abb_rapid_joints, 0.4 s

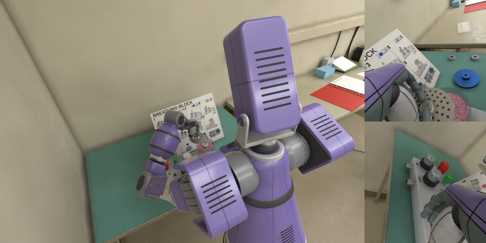R joints 34 61 -53 138 49 -58 8, 280 -102 102, 0 0 -100, 51 86 0, 50, tips 15 14 124, 23 79 125, 7 79 125, -10 40 66. L joints 54 22 -39 108 58 -85 16, 426 -16 210, -19 -18 -97, -70 71 0, 7, tips 18 -31 107, 18 -61 108, 6 -44 63, -10 -43 56. Torso joints 530. Base. Camera -256 347 910, 73 -31 -61, -43 -90 -7
T_ROB_R: MoveAbsJ [34.2,60.6,-53.4,138.3,48.8,-57.7,8.1], vmax, fine, tool0;
T_ROB_R: g_MoveTo 49.8;
T_ROB_R: Set_thumb [14.9,14.4,124.0];
T_ROB_R: Set_index [23.4,79.1,125.1];
T_ROB_R: Set_middle [6.6,79.3,125.3];
T_ROB_R: Set_ring [-10.0,39.9,66.3];
T_ROB_L: MoveAbsJ [54.0,22.1,-38.9,108.3,58.3,-85.2,15.5], vmax, fine, tool0;
T_ROB_L: g_MoveTo 6.7;
T_ROB_L: Set_thumb [17.7,-31.1,106.6];
T_ROB_L: Set_index [17.9,-61.3,108.1];
T_ROB_L: Set_middle [6.5,-44.4,63.0];
T_ROB_L: Set_ring [-10.1,-42.8,55.7];
Set_torso [529.8];
Set_base [0.0,0.0,0.0];

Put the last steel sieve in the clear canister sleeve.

T_ROB_R: g_MoveTo 49.5;
T_ROB_R: Set_thumb [15.0,14.3,124.0];
T_ROB_R: Set_middle [6.6,78.7,125.1];
T_ROB_R: Set_ring [-10.0,39.9,66.4];
T_ROB_L: MoveAbsJ [53.1,18.3,-42.1,107.9,54.1,-83.7,18.3], vmax, fine, tool0;
T_ROB_L: g_MoveTo 0.0;
T_ROB_L: Set_thumb [18.5,-37.7,103.2];
T_ROB_L: Set_index [19.9,-52.3,103.5];
T_ROB_L: Set_ring [-10.0,-42.8,55.6];
